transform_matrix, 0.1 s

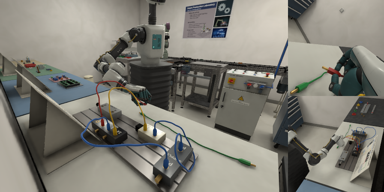R 493 -341 79, 44 22 -87, 50 75 44, 1, tips 18 35 106, 18 58 109, 6 46 62, -11 43 55, -22 43 50. Base. Camera 1033 -638 385, -81 44 -38, 47 88 0
matrix: -0.746 0.504 0.436 0.493 0.630 0.746 0.215 -0.341 -0.217 0.435 -0.874 0.079; gripper: 0.001; thumb: 0.018 0.035 0.106; index: 0.018 0.058 0.109; middle: 0.006 0.046 0.062; ring: -0.011 0.043 0.055; little: -0.022 0.043 0.050
base: 0.000 0.000 0.000

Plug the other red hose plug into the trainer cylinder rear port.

matrix: -0.805 0.362 0.470 0.483 0.494 0.848 0.192 -0.360 -0.329 0.387 -0.861 0.084; gripper: 0.000; thumb: 0.019 0.047 0.100; index: 0.021 0.045 0.101; middle: 0.006 0.046 0.063; ring: -0.011 0.044 0.055; little: -0.022 0.042 0.050
